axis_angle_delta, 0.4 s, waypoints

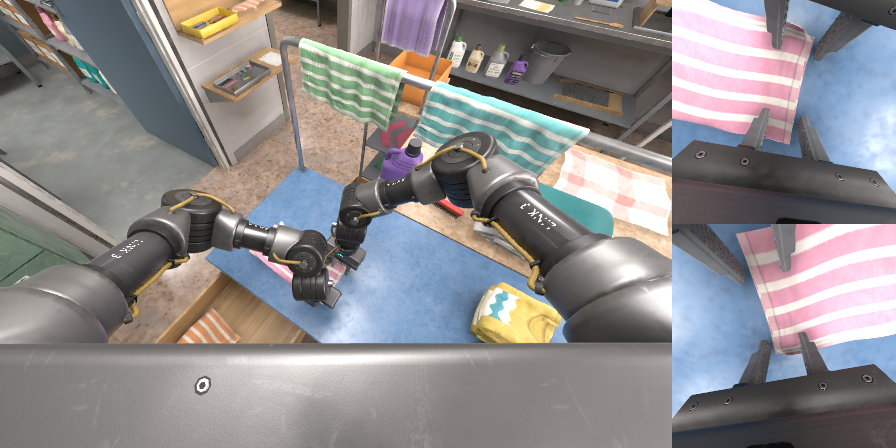R 425 -15 877, -10 11 -99, 56 83 4, 40. L 344 34 879, 20 -9 -97, -54 -84 -3, 40. Base. Head 0 58. Camera 119 0 1625, 53 0 -85, 0 -100 0

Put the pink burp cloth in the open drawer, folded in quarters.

right position: -0.1 0.0 -0.6; rotation: 0.17 -0.79 -0.59 0.1
left position: 0.1 0.0 -0.5
head: 0.1 0.0
